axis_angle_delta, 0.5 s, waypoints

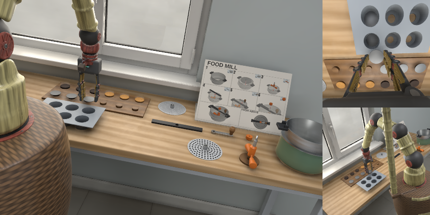R 566 256 82, 0 0 -100, -47 88 0, 50. Base. Camera -222 -603 668, 76 46 -47, 57 -81 13

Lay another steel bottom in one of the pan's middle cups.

position: -11.2 -0.3 -0.5; rotation: -0.22 0.69 -0.69 0.5; gripper: 4.9
base: 0.0 0.0 0.0
